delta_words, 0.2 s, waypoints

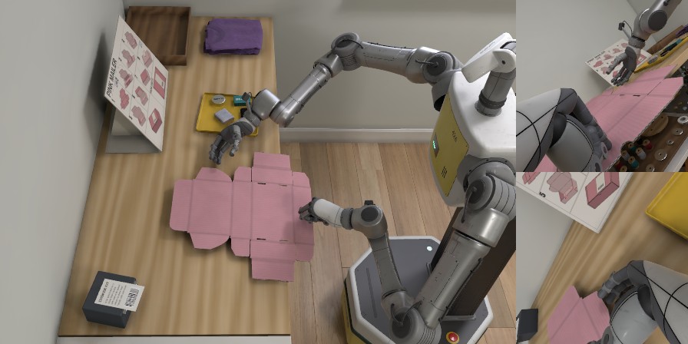R -74 1441 1299, -26 12 -96, -73 63 28, 65, tips 12 10 134, 25 91 136, 6 91 135, -11 92 131. L 194 1505 1096, -49 85 21, 78 53 -33, 0, tips 22 -47 87, 19 -49 134, 7 -47 81, -11 -44 71. Base. Camera 2292, 2 76 65, 100 -3 0

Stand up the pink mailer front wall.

R left 1 away 1 tipright 1 open 1t500500500i500500500m500499500r500500500 L down 9 tipaway 0t500499500i499499501r500500501 B500500500
